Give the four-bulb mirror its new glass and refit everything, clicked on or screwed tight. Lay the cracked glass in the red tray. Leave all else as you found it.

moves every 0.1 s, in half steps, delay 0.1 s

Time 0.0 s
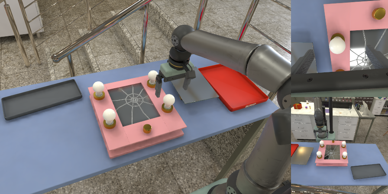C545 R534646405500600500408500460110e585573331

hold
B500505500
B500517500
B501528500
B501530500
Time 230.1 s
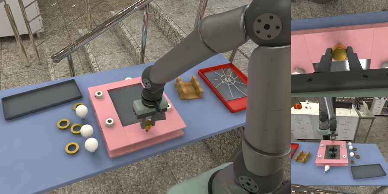C545 R513668380500600500407500462031e554539342

R500524500
R500514500
hold
hold
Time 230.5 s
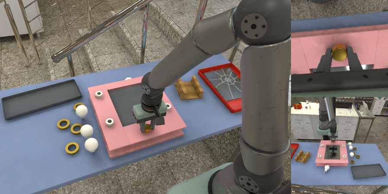C545 R513672380500600500407500462031e552540344

R500500500500500500511
hold
hold
hold
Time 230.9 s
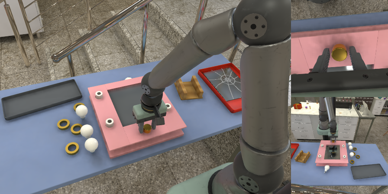C545 R513672380500600500407500462042e552540344

R500496500
R500482500
R500470500
R501474498
R500488500
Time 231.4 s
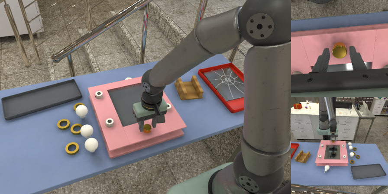C545 R513668379500600500407500462042e555538342

hold
hold
R500500500500500500467
hold
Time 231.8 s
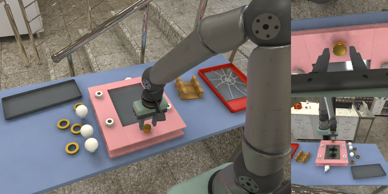C545 R513667379500600500407500462042e555538341

hold
hold
R500502500
R500510500
R500518500
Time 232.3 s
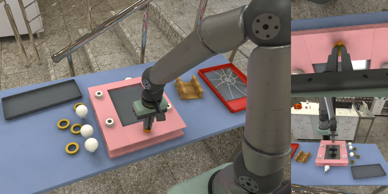C545 R513668379500600500407500462007e555539342

R500526500
R500536500
R500538500
R500534500
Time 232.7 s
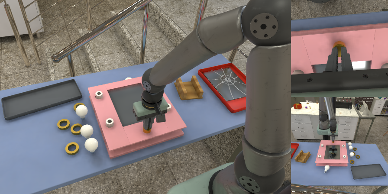C545 R513669380500600500407500462007e554539343

R500522500
R500506500
R500500500
R500496500500500500534
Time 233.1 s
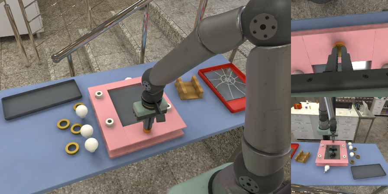C545 R513669380500600500407500462007e555539342

R500494500
hold
hold
R500504500
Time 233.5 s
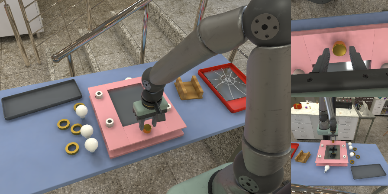C545 R513668379500600500407500462041e555539342

R500518500
R500530500
R500524500
R500512500
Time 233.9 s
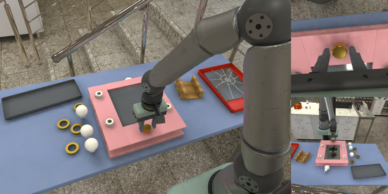C545 R513672380500600500407500462041e552540344

hold
hold
R498500499500500500460
hold
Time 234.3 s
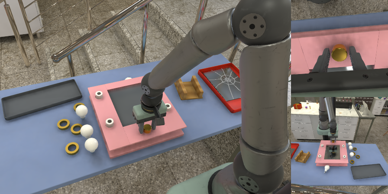C545 R513673379500600500407500462041e552540345

R500500500
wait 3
R498498499
hold
hold
R500496500499500502513
hold
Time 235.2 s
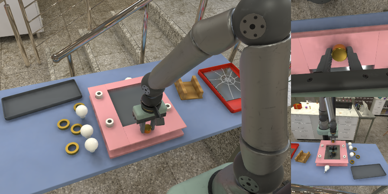C545 R513673379500600500407500462031e552540345

R500498500500500500500
hold
R498488499
R498464499
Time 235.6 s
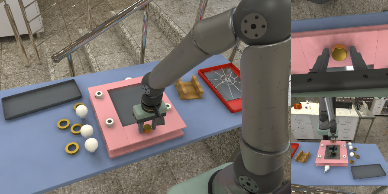C545 R513672379500600500407500462044e552540345

R478458495500504500503
R439470489500510500500
R409486483500516500505
R400496479500522500500
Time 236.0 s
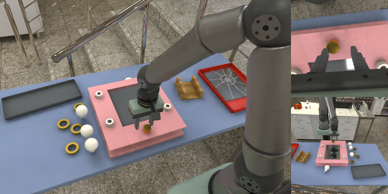C545 R507665378500600500406500466047e554539341

R400500479500524500504
R398502480500524500500
R398502480500526500505
R399502481499526502500
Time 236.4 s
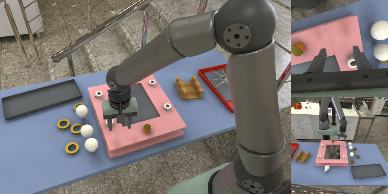C545 R482665373500600500401500485061e538545342

R399502481499524502500
R398502478500524500500
R398504478500524500500
R399506481502522501500
